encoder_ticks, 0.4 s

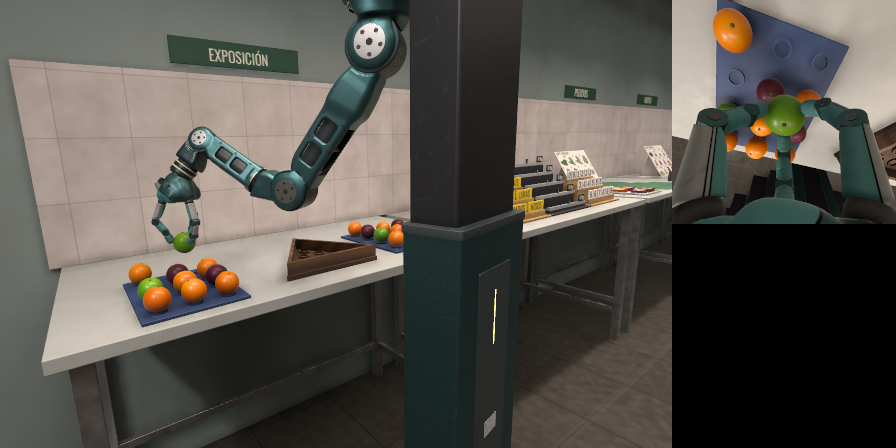R joints -27 30 94 25 -90 144, 504 265 130, 4 1 -100, -35 -94 -2, 45, tips 0 -30 152, 27 16 153, -27 15 152. Torso joints 738. Base. Camera -437 603 323, 72 -66 -19, -68 -73 -4
1743,2387,3117,2335,1024,3690,45,0,-30,152,27,16,153,-27,15,152,738,0,0,2048

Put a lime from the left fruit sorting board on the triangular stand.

1818,2305,3291,2254,983,3800,30,0,-21,149,15,9,148,-14,9,148,738,0,0,2048
